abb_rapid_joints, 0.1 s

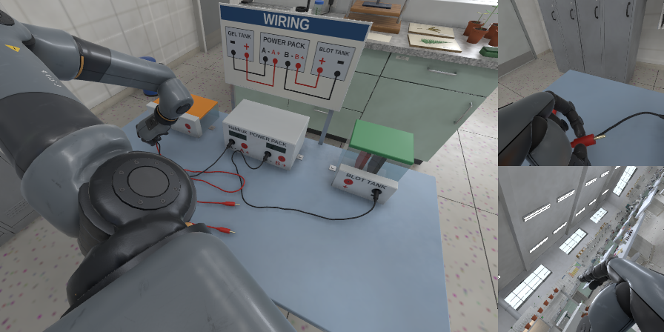R joints 108 82 -61 135 -145 74 -6, 510 -44 569, 71 69 12, 68 -72 12, 96, tips 17 -13 122, 29 106 123, 6 107 125, -18 107 121. L joints 65 123 -104 98 -105 76 -11, 233 691 82, 19 40 -90, 96 -25 9, 1, tips 18 -34 107, 25 -57 108, 6 -45 63, -14 -43 56. Torso joints 615. Base. Head 49 49. Camera 102 59 567, 43 50 -75, 75 -66 0
T_ROB_R: MoveAbsJ [108.0,82.0,-60.9,134.8,-145.4,74.1,-6.1], vmax, fine, tool0;
T_ROB_R: g_MoveTo 96.0;
T_ROB_R: Set_thumb [16.8,-12.7,121.9];
T_ROB_R: Set_index [29.1,106.0,123.5];
T_ROB_R: Set_middle [5.6,107.0,124.6];
T_ROB_R: Set_ring [-18.0,106.8,121.1];
T_ROB_L: MoveAbsJ [65.2,123.4,-104.2,97.6,-105.3,75.7,-11.1], vmax, fine, tool0;
T_ROB_L: g_MoveTo 0.8;
T_ROB_L: Set_thumb [17.9,-33.9,106.5];
T_ROB_L: Set_index [24.9,-57.2,107.9];
T_ROB_L: Set_middle [5.6,-45.0,62.9];
T_ROB_L: Set_ring [-13.6,-43.2,56.2];
Set_torso [615.0];
Set_base [0.0,0.0,0.0];
Set_head [48.8,48.7];

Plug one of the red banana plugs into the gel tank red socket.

T_ROB_R: MoveAbsJ [108.1,82.0,-60.8,134.6,-145.1,74.1,-6.3], vmax, fine, tool0;
T_ROB_L: MoveAbsJ [66.8,125.4,-105.5,101.3,-110.3,71.7,-15.0], vmax, fine, tool0;
T_ROB_L: g_MoveTo 0.0;
T_ROB_L: Set_thumb [18.9,-37.8,105.5];
T_ROB_L: Set_index [24.9,-53.2,105.9];
T_ROB_L: Set_middle [5.6,-45.1,63.9];
T_ROB_L: Set_ring [-13.4,-43.3,56.2];
Set_torso [613.6];
Set_base [0.2,0.0,0.0];
Set_head [48.7,48.6];
